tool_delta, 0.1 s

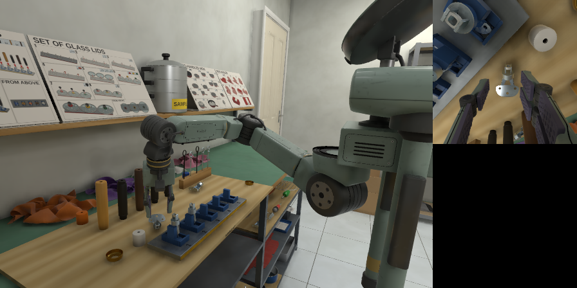R -158 337 719, -6 97 24, -97 0 -24, 46. Base. Camera 427, 1 19 98, 100 -3 0

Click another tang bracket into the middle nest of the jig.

R501504507499495497500 B500500500
